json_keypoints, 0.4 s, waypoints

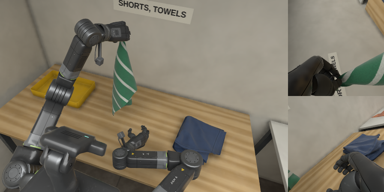R 471 -53 191, 79 46 -40, 54 -84 8, 50, tips 15 15 124, 21 79 125, 4 79 125, -13 80 122, -27 81 109. L 612 102 621, 80 35 -48, -45 88 -12, 0, tips 20 -47 122, 21 -60 127, 4 -48 122, -13 -50 122, -28 -51 109. Base. Camera -97 -243 1010, 70 21 -69, 35 -93 8
{"right": {"points": [376.8, -108.5, 239.2, 452.6, -23.5, 187.8, 490.0, -81.9, 193.6], "thumb": [15.0, 14.6, 124.1], "index": [21.0, 79.0, 125.4], "middle": [3.8, 79.3, 125.3], "ring": [-12.8, 79.6, 121.6], "little": [-27.0, 81.3, 109.3]}, "left": {"points": [515.1, 59.8, 678.5, 607.2, 110.4, 619.6, 616.2, 92.7, 622.0], "thumb": [19.8, -46.9, 121.9], "index": [21.4, -59.9, 126.8], "middle": [3.8, -48.4, 122.0], "ring": [-12.7, -49.8, 121.6], "little": [-27.5, -50.9, 109.3]}, "base": [0.0, 0.0, 0.000]}

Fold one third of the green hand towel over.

{"right": {"points": [376.7, -108.5, 239.2, 452.4, -23.3, 187.8, 490.1, -82.0, 193.6], "thumb": [15.1, 14.3, 124.0], "index": [20.9, 79.2, 125.4], "middle": [3.8, 79.2, 125.3], "ring": [-12.8, 79.3, 121.6], "little": [-27.1, 81.0, 109.3]}, "left": {"points": [515.0, 59.6, 678.7, 607.0, 110.2, 619.7, 616.1, 92.6, 622.2], "thumb": [21.0, -77.5, 102.9], "index": [18.9, -32.8, 114.3], "middle": [4.6, -45.5, 120.1], "ring": [-12.7, -50.2, 121.6], "little": [-27.4, -50.9, 109.4]}, "base": [0.1, 0.2, 0.000]}
